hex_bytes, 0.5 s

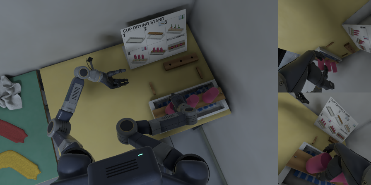R 192 1211 308, 0 100 -3, -23 3 97, 76, tips 15 1 124, 24 92 125, 6 92 125, -10 41 64, -21 39 57. L -82 1117 456, 99 -4 17, -8 -97 23, 88, tips 15 5 124, 24 -98 126, 6 -98 125, -10 -40 66, -21 -39 60. Base. Camera 2173, 0 95 31, 100 0 0

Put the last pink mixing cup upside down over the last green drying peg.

8077FB71B80080080037F7FF80D8008008008008008008008018077FF8097FD81A800800800800800800142800800800800800800800800800800800800800800800800800800
